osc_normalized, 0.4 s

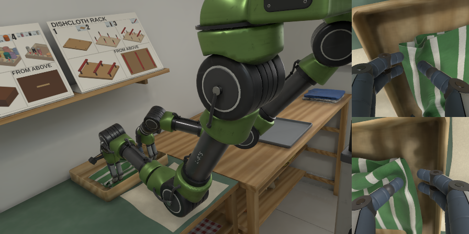R 724 44 56, 16 1 -99, -98 -7 -16, 21, tips 0 -19 145, 12 18 147, -12 19 147. L 713 214 56, 15 -3 -99, 97 -18 15, 21, tips 0 19 146, 12 -18 147, -12 -18 147. Base. Camera -205 624 635, 72 -60 -35, -67 -73 -12

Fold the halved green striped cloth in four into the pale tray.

[0.013, -0.005, 0.157, 0.013, -0.238, 0.001, 0.67, 0.000, 0.000, 0.000, 0.000, 0.000, 0.000, 0.000, 0.000, 0.000, 0.015, -0.005, 0.155, -0.034, -0.236, 0.042, 0.67, 0.000, 0.000, 0.000, 0.000, 0.000, 0.000, 0.000, 0.000, 0.000, 0.000, 0.000, 0.000]
